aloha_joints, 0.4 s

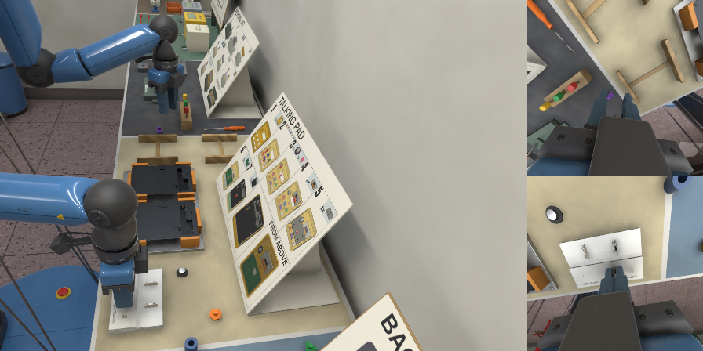R joints 25 -10 111 0 -102 -24, 347 -336 35, 0 1 -100, -1 -100 -1, 6. L joints 8 3 110 0 -112 -53, 448 264 106, 3 1 -100, -72 -70 -3, 28. Torso joints 731. Base. Camera 420 -825 667, 24 77 -58, 97 -22 12
[0.131, 0.059, 1.924, -0.001, -1.950, -0.931, 0.30, 0.429, -0.171, 1.942, 0.006, -1.773, -0.420, 0.06, 0.731, 0.000, 0.000, 0.000]

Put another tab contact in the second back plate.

[0.131, 0.059, 1.924, -0.001, -1.950, -0.931, 0.30, 0.429, -0.171, 1.942, 0.006, -1.773, -0.419, 0.00, 0.731, 0.000, 0.000, 0.000]
